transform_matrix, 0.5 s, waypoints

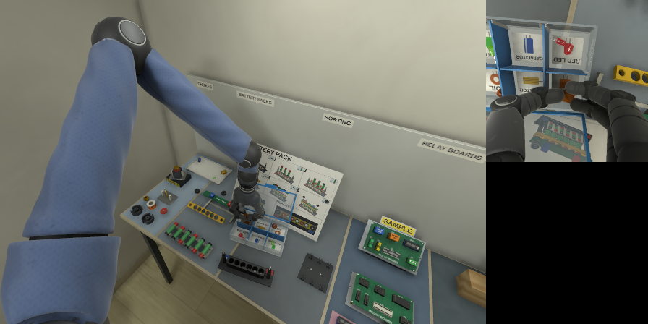R 247 -807 41, 0 1 -100, 91 42 1, 4, tips 0 -16 159, 15 6 159, -15 16 160. Base. Camera -146 -382 845, 53 -54 -65, -71 -70 1
matrix: -0.419 0.908 0.003 0.247 0.908 0.418 0.014 -0.807 0.011 0.008 -1.000 0.041; gripper: 0.004; thumb: 0.000 -0.016 0.159; index: 0.015 0.006 0.159; middle: -0.015 0.016 0.160
base: 0.000 0.000 0.000

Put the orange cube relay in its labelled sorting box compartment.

matrix: -0.419 0.908 0.003 0.248 0.908 0.418 0.015 -0.808 0.012 0.009 -1.000 0.041; gripper: 0.014; thumb: 0.000 -0.021 0.159; index: 0.015 0.011 0.159; middle: -0.015 0.020 0.160
